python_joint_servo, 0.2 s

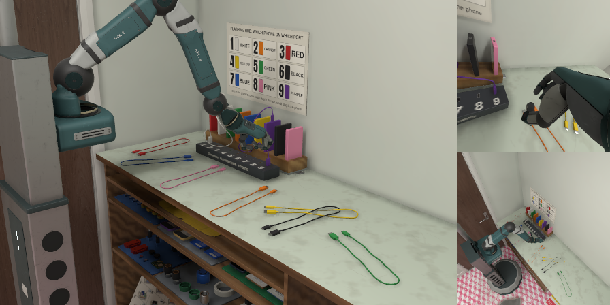R joints 21 45 115 -25 33, 600 -178 132, 30 23 -93, 68 -73 4, 13, tips 18 27 106, 17 67 108, 6 43 74. Torso joints 741. Base. Camera -550 -1573 732, 56 76 -32, 80 -60 -1
arm.servo_j([0.372, 0.789, 2.015, -0.433, 0.571])
arm.gripper.move(0.013)
arm.move_thumb(0.018, 0.027, 0.106)
arm.move_index(0.017, 0.067, 0.108)
arm.move_middle(0.006, 0.043, 0.074)
torso.move(0.741)
base.move(0.000, 0.000, 0.000)

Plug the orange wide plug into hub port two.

arm.servo_j([0.434, 0.898, 1.979, -0.508, 0.582])
arm.move_thumb(0.017, 0.027, 0.106)
arm.move_index(0.018, 0.067, 0.108)
arm.move_middle(0.006, 0.044, 0.073)
